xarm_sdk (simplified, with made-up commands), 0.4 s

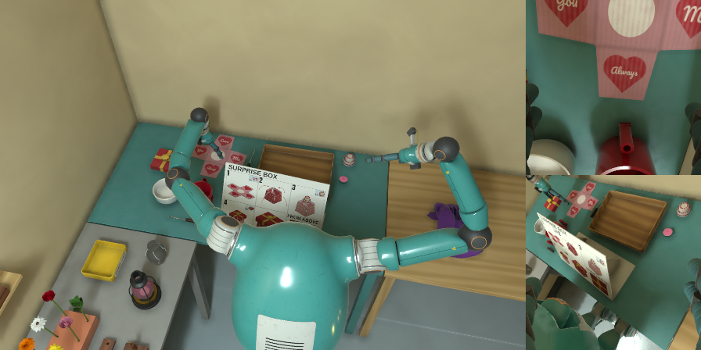R 345 -268 497, 39 56 -73, 48 -80 -36, 126, tips 0 -75 146, 12 74 147, -12 74 147. L 604 451 119, 2 2 -100, -11 -99 -2, 126, tips 0 75 145, 12 -74 147, -12 -74 147. Base. Camera -671 -16 1647, 61 10 -79, 15 -99 -1
right.set_servo_cartesian([345.0, -267.6, 497.4, -153.7, -35.4, 15.2])
right.set_gripper_position(850)
right.move_thumb(0.0, -74.9, 145.6)
right.move_index(11.5, 73.6, 146.7)
right.move_middle(-11.5, 73.6, 146.7)
left.set_servo_cartesian([603.9, 451.2, 118.9, -178.9, -0.9, -6.2])
left.set_gripper_position(850)
left.move_thumb(0.0, 75.1, 145.4)
left.move_index(11.5, -74.1, 146.5)
left.move_middle(-11.5, -74.1, 146.5)
base.move(0.0, 0.0, 0.0)

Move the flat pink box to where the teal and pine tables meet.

right.set_servo_cartesian([344.7, -267.6, 497.5, -153.7, -35.4, 15.2])
left.set_servo_cartesian([606.4, 435.9, 86.6, -178.9, -0.9, -8.1])
left.set_gripper_position(690)
left.move_thumb(0.0, 60.0, 145.9)
left.move_index(11.5, -57.6, 147.0)
left.move_middle(-11.5, -57.6, 147.0)
